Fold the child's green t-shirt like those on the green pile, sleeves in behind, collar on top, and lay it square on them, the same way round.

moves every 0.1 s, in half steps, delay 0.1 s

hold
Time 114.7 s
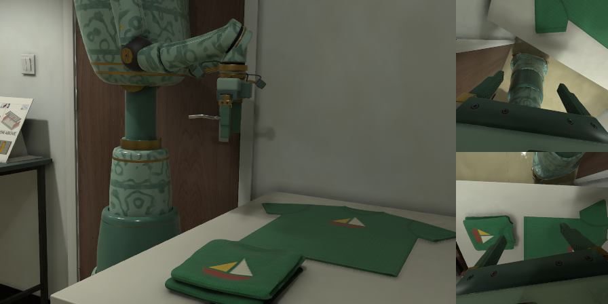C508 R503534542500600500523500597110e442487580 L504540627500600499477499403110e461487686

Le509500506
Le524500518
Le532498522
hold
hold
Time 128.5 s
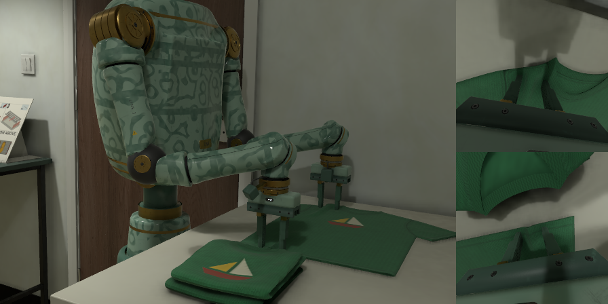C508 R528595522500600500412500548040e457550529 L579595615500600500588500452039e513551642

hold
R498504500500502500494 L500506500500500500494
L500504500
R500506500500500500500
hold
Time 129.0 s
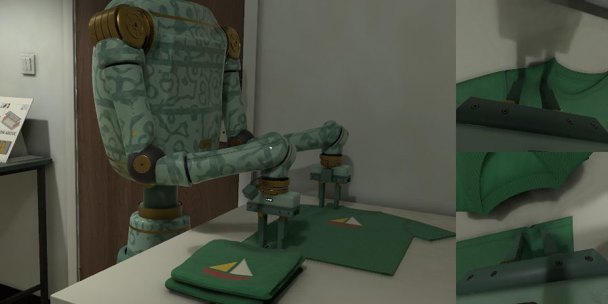C508 R528595522500600500413500548034e456550529 L579595615500600500587500452033e513551642

R498504500500500500495 L500506502500500500496
hold
hold
R500506500 L500504500
R500506500500500500495 L500504500502500500494
hold
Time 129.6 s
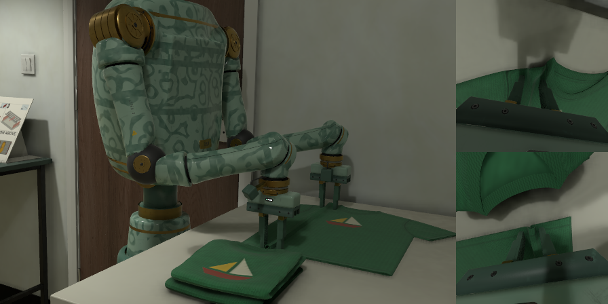C508 R528595522500600500412500548024e456550529 L579595615500600500587500452024e513551642

R498504500
hold
R498506500500500500494 L498506501500500502495
hold
hold
R500504500 L500504500
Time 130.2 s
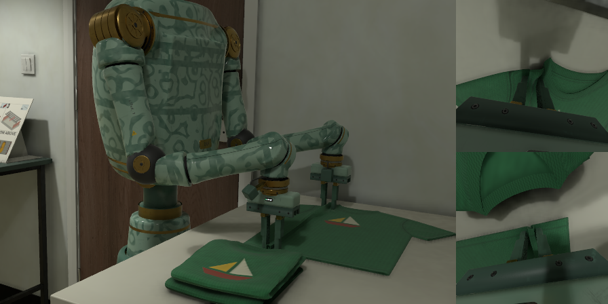C508 R528595522501600500412501548018e456550529 L579595615500600500587500452019e513551642

R498504500500500502496 L500504500500500500495
hold
R498506500 L498506501
hold
R498504500500500500494 L498504501502500500495
hold
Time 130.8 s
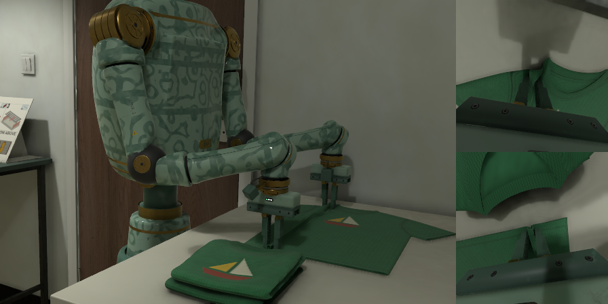C508 R528595522500600500412500548009e456550529 L579595615500600500587500452009e513551642

R498506500 L500506500
hold
R498506500500500500497 L500504502500500500497
hold
hold
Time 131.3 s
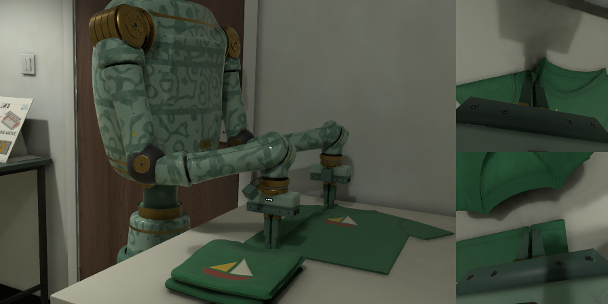C508 R528595522501600500412501548004e456550529 L579595615500600500587500452005e513551642

L500506500
R498504500
hold
R500506500 L500504502
hold
hold
hold
R498504500 L500506500
hold
R498506500
L500504502
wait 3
L500506500
hold
hold
L500504502
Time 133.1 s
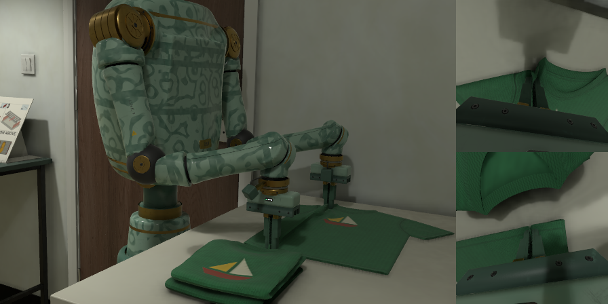C508 R528595522501600500412501548004e456550529 L579595615500600500587500452005e513551642

R498504500
hold
hold
R498506500 L500506500
hold
hold
L500504502
hold
hold
R498504500
L500506500
hold
R498506500
L500504502
hold
hold
L500506500
R498504500
hold
R498506500 L500504502
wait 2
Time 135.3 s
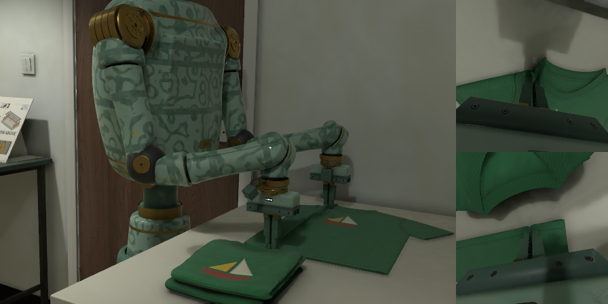C508 R528595522501600500412501548004e456550530 L579595615500600500587500452005e513551642

L500506500
hold
hold
L500504500
hold
R498504500
hold
L500506502
R498506500
hold
L500504500
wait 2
R500498498 L502498500
R503492497 L504492499
R505486495 L507484498499498498500
R505480495499500498500 L507480498
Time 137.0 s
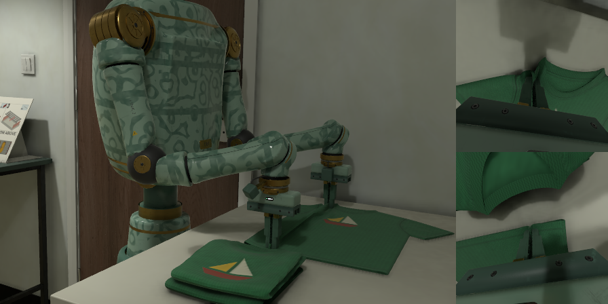C508 R528594521500600500412500548004e457549528 L580594615500600500588500452004e513551641

R507476496 L509478498499500498500
R508476494499500498500 L509478496
R510476494 L511476496499500498500
R510476494499500498500 L512474495
R510474492497500497500 L510474494497500495500
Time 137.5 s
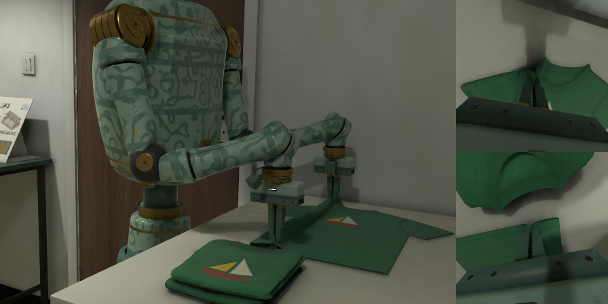C508 R531588520502600499412503548004e459548525 L582588614503600498588497452004e515550637

R510472492497500495500 L512472495497500495500
R512472493497500495500 L514472495497500495500
R514470493497500495500e510492482 L514470493498500493500
R514470493497502495500e510492482 L514470491498500493500e510496492
R514470491498500493500e510492486 L514470491497500495500e513494491
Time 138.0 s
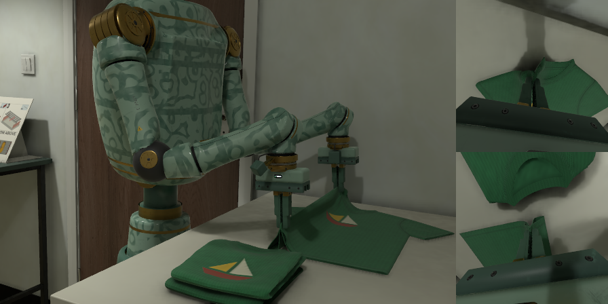C508 R534580518507600496413508548004e462546521 L586580612508600496587491452004e517549634

R514468491498500493500 L514470493497500495500e513494489
R516468492497500495500 L514468491497500495500
R516470492497500495500 L516468492498500493500
R516470492498500493500 L518470492498500493500
R517468490496500493500 L516470492498500493500
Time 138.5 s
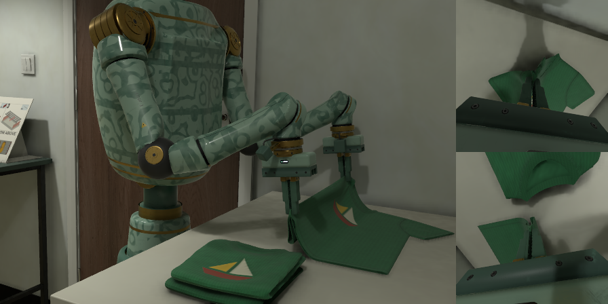C508 R539572515512599493413514548004e465544518 L590571609513599493587485453004e520547630

R517470490495500495500 L516470492498500493500
R517470490497500495500 L517470490497500495500
R517472490498500493500 L519470490497500495500
R519472490498500493500 L519472490498500493500
R518472492497500495500 L516472492498500493500e516492500
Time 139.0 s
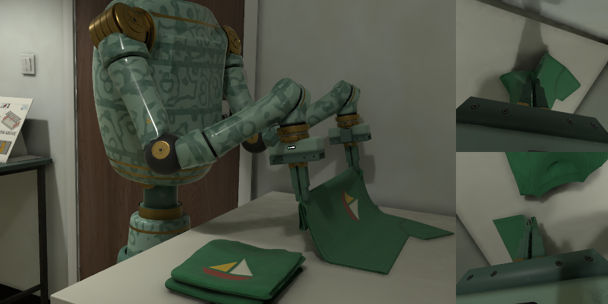C508 R544563512518598490414521547004e469541516 L596563606518598490586479453004e524544626

R517472490495500495500 L518472492498500493500
R517474490495500495500 L518474492497500495500
R517474490498500493500 L517476490497500495500
R517476490498500493500e513488491 L517476490497500495500
R516476492497500495500 L516476492497500495500
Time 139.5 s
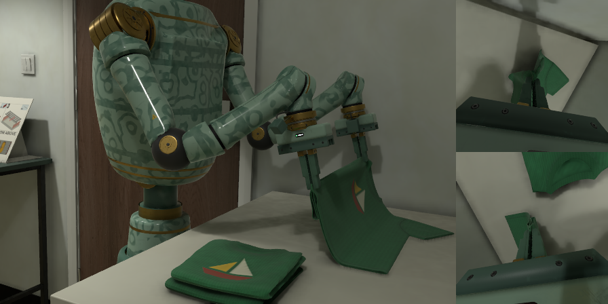C508 R549556510523596487416527547004e473538513 L601556604523596487585473454004e529541624

R516478492497500495500 L516476492497500495500
R516480492497500495500 L516480492497500495500
R514480491 L514480493497500495500
R512482493499500496500 L514482493499500496500
R512484493497500495500 L512484493499500496500
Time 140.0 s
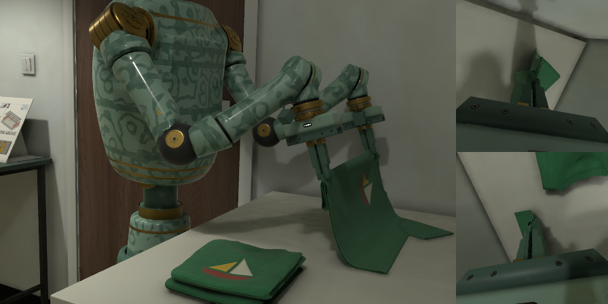C508 R553551507527595485417531546004e477535513 L605550601527595485583469454004e533539623

R512484493 L512486495497500495500
R510488494499500498500 L509488496
R505494497 L506492499
L502496500
hold
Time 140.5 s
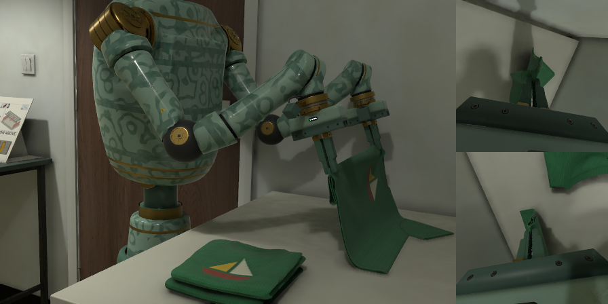C508 R556548506529594484417533546004e479534513 L608548600529594484583466455004e534538623

hold
hold
hold
hold
hold
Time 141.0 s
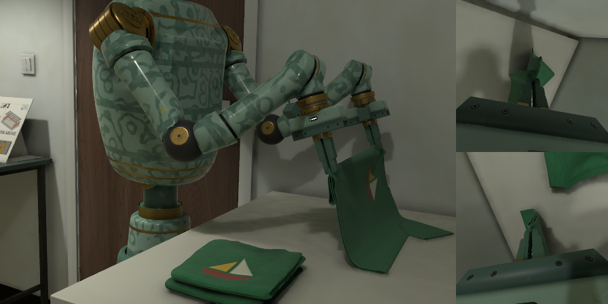C508 R556548506529594484417533546004e479534513 L608548600529594484583466455004e534538623

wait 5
R495502503 L493504502500500498500
R490506506499500498500 L489508504
R486510509 L486510505499500498500
R485510511499500498500 L484512506499500498500e485516519
R483512510499500498500 L482512508499500498500
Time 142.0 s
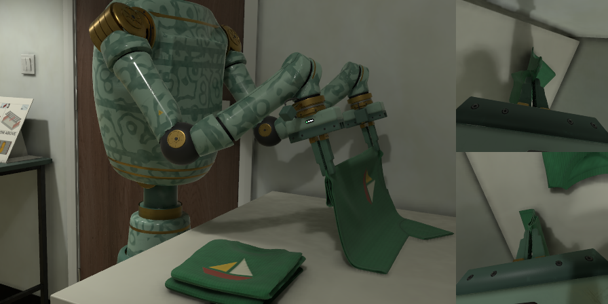C508 R554550507530594483418535545004e475537514 L605550601531594483582465455004e531541626

R481512510499500498500 L482514508499500498500
R479514511499500498500 L479514509499500498500
R479514511499500498500 L476512513499500498500
R476512513499500498500e473514502 L476512513499500498500
R474512514499500498500 L476512513499500498500
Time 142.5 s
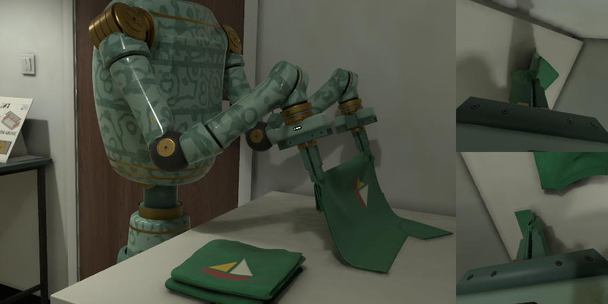C508 R549554510533593482419537545004e469541516 L600554604533593482581462455004e525545630

R474514514499500498500 L474514514499500498500
R476516513499500498500 L474516514499500498500
R479518511499500498500 L476518513499500498500
R479520511499500498500 L479520511499500498500e476516533
R479522511499500498500 L481522512
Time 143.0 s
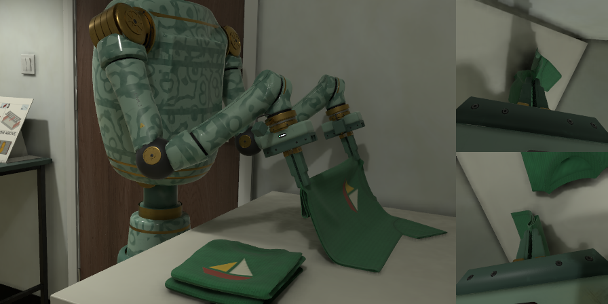C508 R542558514535592481420540544004e461546520 L593558607535592481580460456004e517550637

R481524512 L481524510499500498500
R481524512499500498500 L481524510
R481524510 L481524512499500498500
R481524510499500498500 L481524510499500498500
R481524510499500498500e467510519 L481524510499500498500
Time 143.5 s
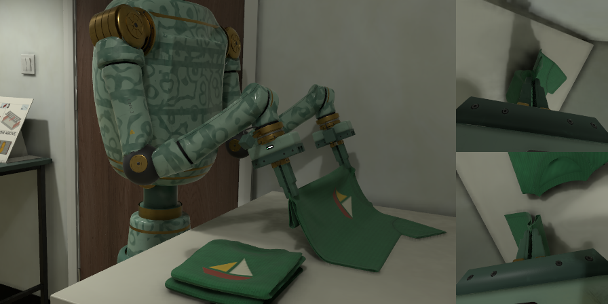C508 R537565517537591480420542544004e452550527 L588565610537591480579458457004e509552645

R482522508499500498500e470508515 L481524510499500498500
R484520508499500498500e472508516 L482522508
R483520510 L483518510500500498500
R484518508499500498500 L485516511499500498500
R484514508 L486516509499500498500
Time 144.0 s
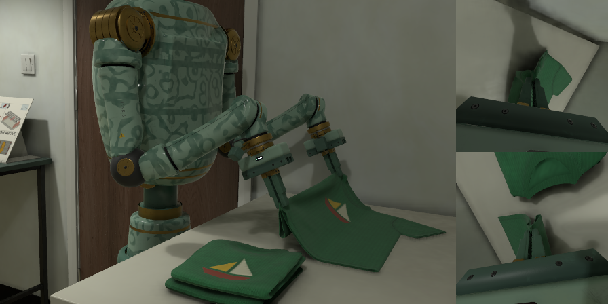C508 R532571519539590479421544543004e444552532 L583571613539590479579456457004e502553652

R486512509 L486514507
R488512507 L486512505
R491510504499500498500 L488510505
R493506502 L495506505500500498500
hold
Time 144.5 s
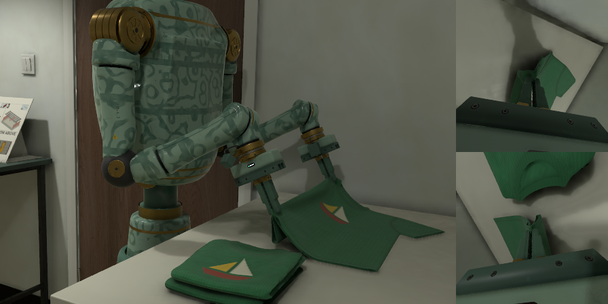C508 R529575521540589478422546543004e440553535 L580575615540589479578455457004e498554656

hold
hold
hold
hold
hold
R495504503 L496502501
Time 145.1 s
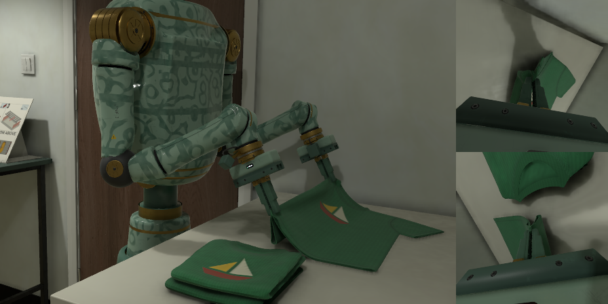C508 R529575521540589478422546543004e440553535 L580575615540589479578454457004e498554656

R493506504 L491506504498500500500
R490508506 L488508505
R488510505 L488508507
R486510507 L486510507e487498521
R484510506500502498500 L486512509499500498500e484496525
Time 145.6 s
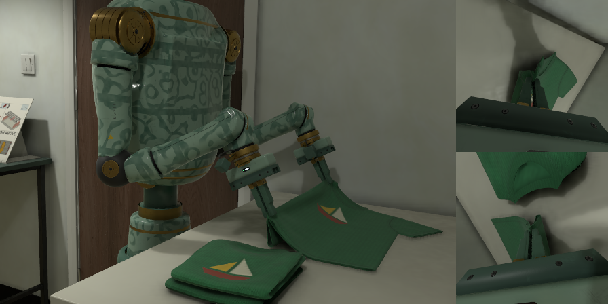C508 R526577523540589478422546543004e436554537 L577577616540589478578454457004e494553659

R484512508499502498500 L483510510
R483512510499500498500 L481510510499502498500
R481510510499500498500 L481510510497502497500
R479510509499500496500 L481510512497500497500
R479510511497500495500 L481510512499500496500
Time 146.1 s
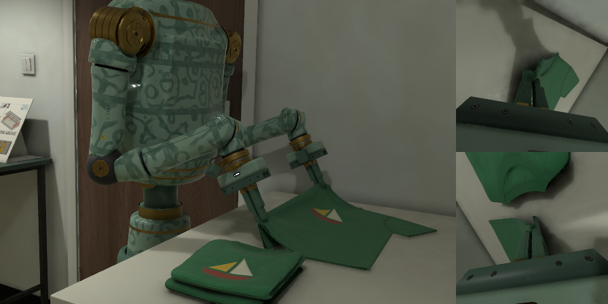C508 R521581525543587477424549543004e428553541 L572581619542587476576451458004e488552665

R479510511e470496507 L479512511499500496500
R481512512499500498500 L479512509
R483514510499500496500 L481512510499500498500
R484514508497500495500 L484514508497500495500
R482514508 L484516508497500495500
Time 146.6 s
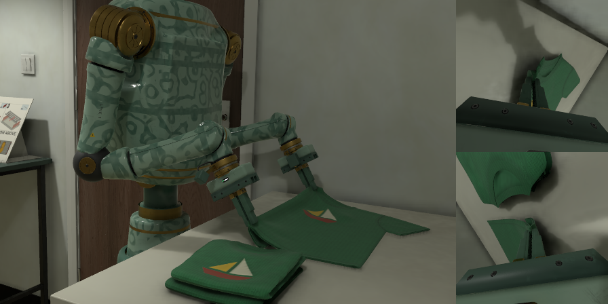C508 R516584528546585475426552542004e420552544 L567584622546585474575448459004e480550671

R484516508499500498500 L484516508499500496500
R486516509499500496500 L486516509499500496500
R486516507497500495500 L488516507497500497500
R488516505 L488516507497500497500
R490516506499500498500 L490516506
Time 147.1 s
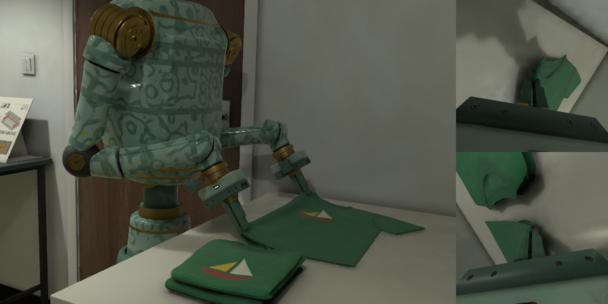C508 R512589530548583473427555541004e414550547 L563589624548583472573444460004e474547675

R490514506499500498500 L491514504499500498500
R491512504499500498500 L491512504
R493510502499500498500 L493510504500500498500
R496506501 L498506501
hold
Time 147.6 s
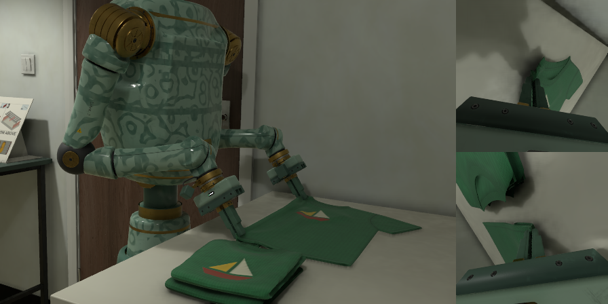C508 R510592531550582472428557540004e410549549 L561592625550582472572443460004e471546676

R500500500
hold
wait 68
R502498499 L502498500
R505496497500500500509 L504496499498500500508
R505496497 L505496497
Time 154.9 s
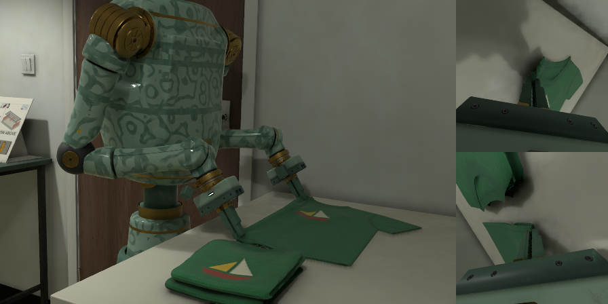C508 R510592531550582472428557540004e411549549 L562592625550582472572443460004e472546676

R505496497500500500514 L504496499500498498511
R502496499
L500498498
hold
hold
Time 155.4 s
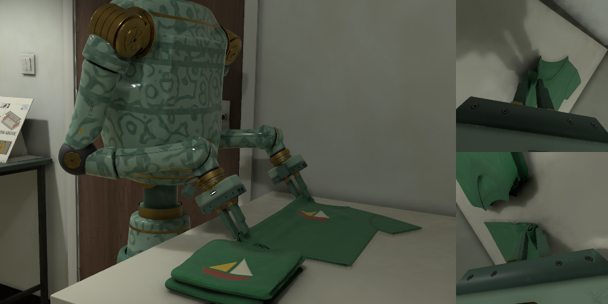C508 R511591531550582472428557540018e412550548 L563591624551582472572442461018e472546675

hold
R498500500500500500503 L498498501500500500503
R495498503 L493498502
R490496506 L490498506e495494513
R486496509 L486496509
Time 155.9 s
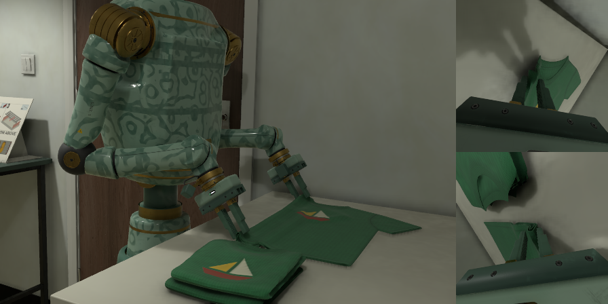C508 R510591531550582472428557540021e411549549 L561591625551582472572442461021e471545676

R481494510 L483492510
R482492508 L484492508
R486492507500500500504 L484492506500500500504
R490488506501500502500 L488488505501500502500
R493484504503500505504 L495484505503500505504
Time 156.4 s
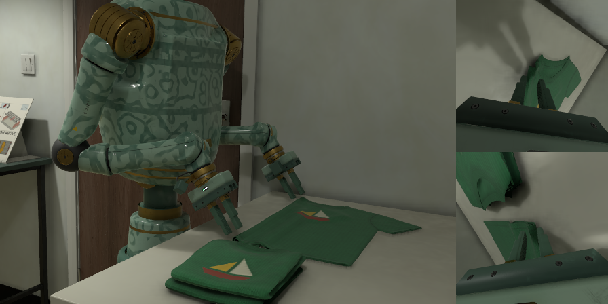C508 R506589534549583473428556540025e407548550 L557589627550582473572443461025e467543678

R497480503502500507500 L497480503502500507500
R498476501502500507503 L498476501504500507503
R498476500504500507500e513506489 L498474500504500507500
R500478500505500505500e515506487 L498478501502500507500
R500486500 L500486500
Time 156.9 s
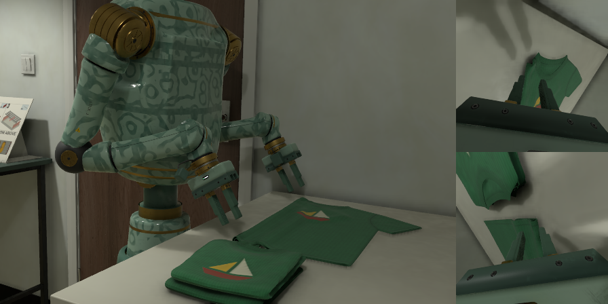C508 R505583534544586476425551542030e410549549 L556582628545586475576449459030e469545677

R500494500500500502500 L500496500502500500500
hold
hold
R502496499503500505503 L505494497502500507503
R507490496506500510506 L510488494505502512506
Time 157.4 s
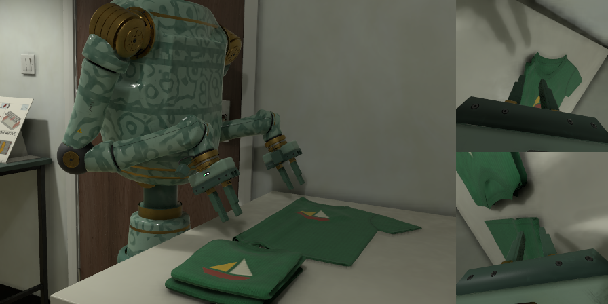C508 R505581534543587476424549542033e412550548 L557581627543587477577451458033e471546675

R516488492507500512500 L519486490505502512500
R524488487505500512504 L526488488505500512504
R528488484505500512500 L531488483507498512500e561524459
R535488482507500512503 L533488481507500512503e565522454
R540490481507498512500 L538490480505500512500e564518447
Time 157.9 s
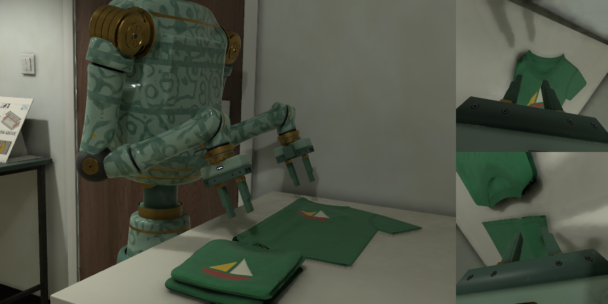C508 R512578530532593482419537545043e427553542 L564578623532593482581463455043e486552665

R540490479506498510503 L541490477505500512503e563512441
R541490477506500510500 L541490477507500512500e563506441
R542492477505500512503 L541492477507500512503
R540494479507500512500 L540494479505500512500
R538494480508500510500 L538496480506500510500
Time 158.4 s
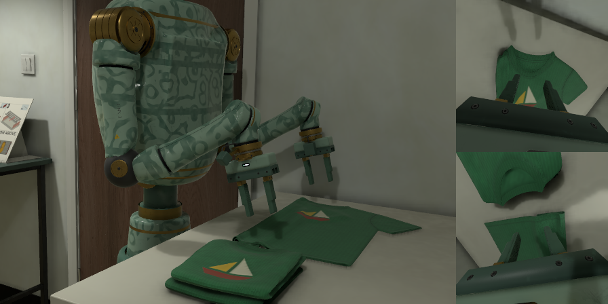C508 R524576524522597488415525546049e446552532 L575576617521597487585475453049e503553648

R533496481506500510500 L533496481506500510500
R531500483504500509500 L531498483504500507500
R530502485502500507500e537488482 L528502484504498507500
R528504486502500507500 L528506486504500507500
R527508484504500507500 L528508486503500505500
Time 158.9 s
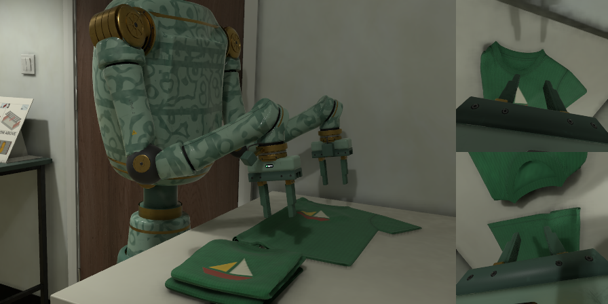C508 R533577519513599492413515547049e458549526 L584577612513599492587485452049e514551639

R528510484505500505500 L528508486503500505500
R528512486503500505500 L528512486504500507500e538486497
R528514484502500507500 L528514486504500507500
R528516484502500507500 L526516486502500507500
R528518484503500505500 L526518486503500505500
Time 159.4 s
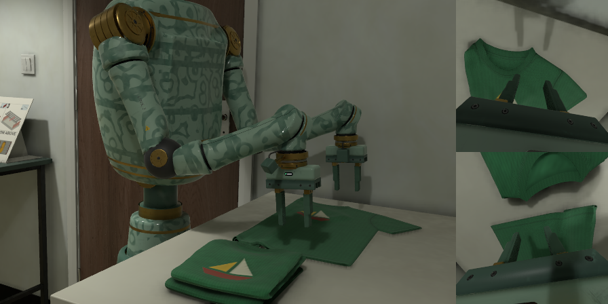C508 R541581515507600496413508548049e468545527 L592581608506600496587493452049e525547637

R526520486505500505500 L526520486503500505500
R526522486504500507500 L526522486502500507500
R528524486502500507500 L526524486504500507500
R526522486503500505500 L524524487503500505500
R514512493501500502500 L512514493501500502500
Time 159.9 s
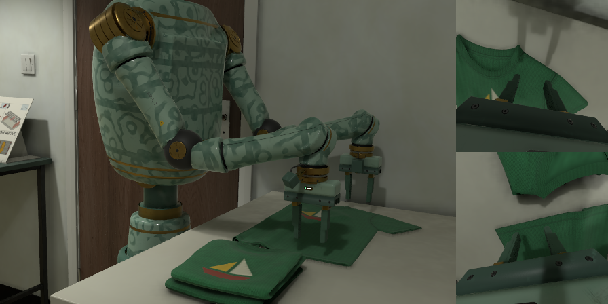C508 R549587510500600501412500548049e479539528 L599588604500600500588500452049e535541635

L502502499
hold
hold
R500502500 L500500500
R500506500e499500496 L500504500
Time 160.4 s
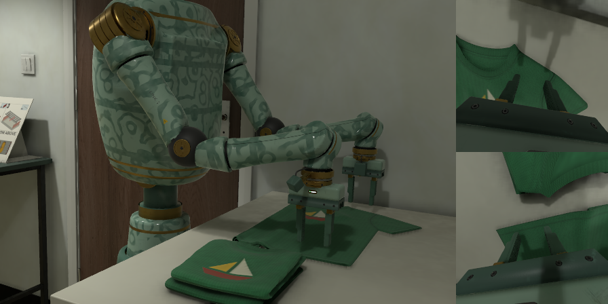C508 R549588510500600500412500548049e479539528 L600588603499600500587501452049e535541635

R500508500 L500508500
R500508500 L500510502
R500510500 L500510502
R500510502 L500510500
R500510500 L500508500
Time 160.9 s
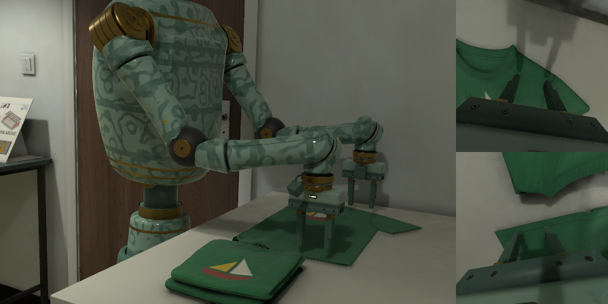C508 R549591510500600500412500548049e479539529 L600591603499600500587501452049e536541636

R500510500 L500508500
R500510500 L500510500
R500510500 L498510501499500498500
R500510500 L498508500
R500510500498500500500 L500510500
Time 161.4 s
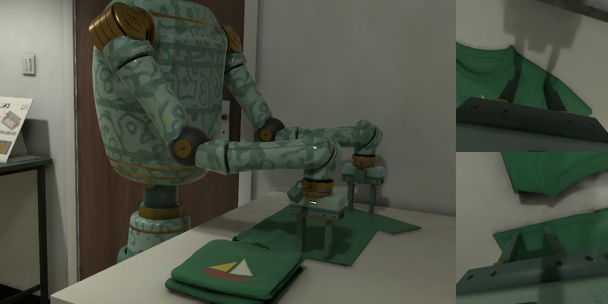C508 R549594510500600500412500548049e480539530 L600594604500600499587499452049e535541637

R498508500
L500502500
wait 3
R500500500
R500502502 L500502500
R500504502 L500504500
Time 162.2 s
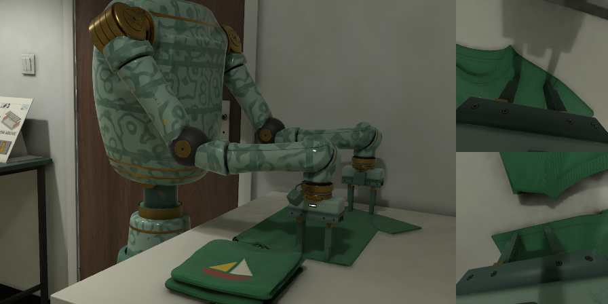C508 R549595510500600500412500548049e480539530 L600595603500600499587499452049e536541637

R500506500 L500506502
hold
hold
hold
R500506500500500500497 L500504500500500500497
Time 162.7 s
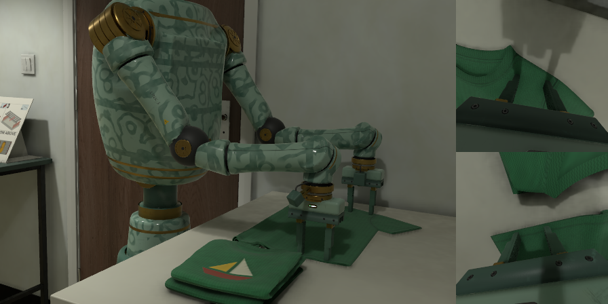C508 R549595510500600500412500548049e480539530 L600595603500600499587499452049e536541637

R498504501
L498506501500500500497
R498506501500500500497 L495504503
R495504503500500500493
R495504503 L495506503500500500497
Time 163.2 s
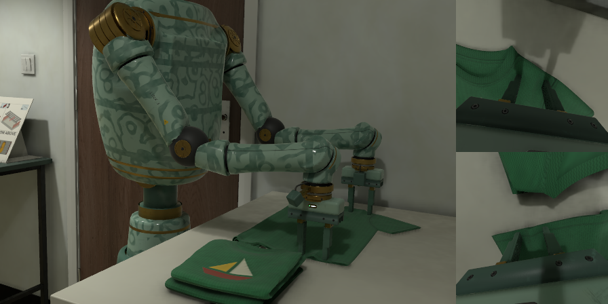C508 R549595510500600499412500548039e480539531 L600595604500600499587499452043e535541637

R495506503 L495506503500500500492
R493506502500500500497 L495506503
R493504502500500500494 L495506503
R495506503 L493506502502500500497
R496506501 L493506502502500500494
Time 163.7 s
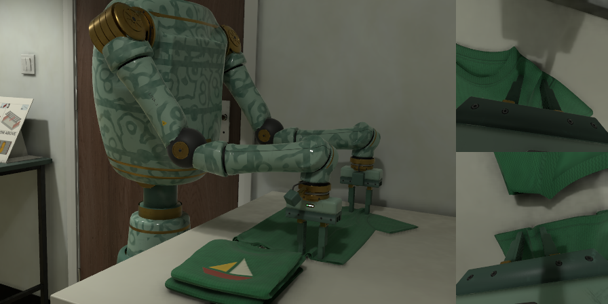C508 R548595511500600499412501548032e479540531 L599595604500600500588499452032e534542638

R495504503502500500497 L495506503
R495504503502500500493 L495506503
R496506501 L493506504500500500497
R494506501 L493506504500500500494
R493504502500500502497 L495506503
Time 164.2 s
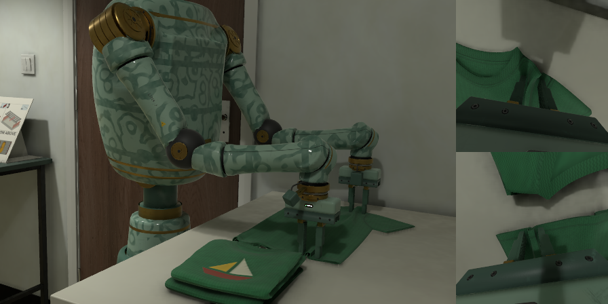C508 R547595511501600500412500548025e478541531 L598595605501600499588499452023e533543638

R493506502500500502494 L495506503
L493506502500500502497
R495506503 L493506502500500502493
R493504502500500500497 L495506503
R493506502500500500493 L495506503
